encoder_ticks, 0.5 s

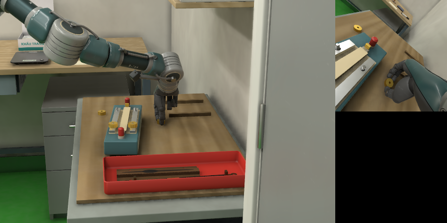R joints 55 33 -72 58 105 -62 -82, 577 -124 26, 0 0 -100, 0 100 0, 22, tips 15 30 123, 24 68 125, 6 67 124, -10 40 63, -21 40 57. Torso joints 792. Base. Camera 415 -1785 623, 10 94 -32, 99 -11 0
2670,2420,1228,2706,3237,1346,1118,22,15,30,123,24,68,125,6,67,124,-10,40,63,-21,40,57,792,0,0,2048

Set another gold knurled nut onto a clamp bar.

2688,2444,1224,2753,3234,1338,1155,4,16,35,122,24,64,124,6,64,123,-10,41,58,-21,40,53,792,0,0,2048
